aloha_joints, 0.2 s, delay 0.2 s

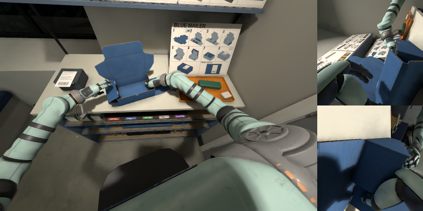R joints 30 39 -23 95 82 -45 -92, 587 -170 32, 85 9 -51, -15 99 -8, 0, tips 13 34 104, 18 44 106, 5 43 105. L joints 37 39 -33 92 121 -34 -81, 563 72 84, 55 -52 -65, -2 77 -63, 56, tips 13 -5 104, 18 -74 106, 3 -74 105. Torso joints 223. Base. Camera 136 -27 530, 46 -23 -86, -37 -93 6
[0.652, 0.688, -0.570, 1.601, 2.105, -0.586, -1.416, 0.70, 0.013, -0.005, 0.104, 0.018, -0.074, 0.106, 0.003, -0.074, 0.105, 0.522, 0.688, -0.408, 1.658, 1.439, -0.787, -1.599, 0.00, 0.013, 0.034, 0.104, 0.018, 0.044, 0.106, 0.005, 0.043, 0.105, 0.223, 0.000, 0.000, 0.000]

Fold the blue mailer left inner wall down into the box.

[0.579, 0.567, -0.471, 1.518, 2.221, -0.667, -1.577, 0.69, 0.013, -0.005, 0.104, 0.018, -0.073, 0.105, 0.003, -0.074, 0.105, 0.508, 0.673, -0.406, 1.647, 1.436, -0.758, -1.648, 0.00, 0.016, 0.060, 0.090, 0.016, 0.024, 0.095, 0.004, 0.035, 0.100, 0.222, 0.000, 0.000, 0.000]
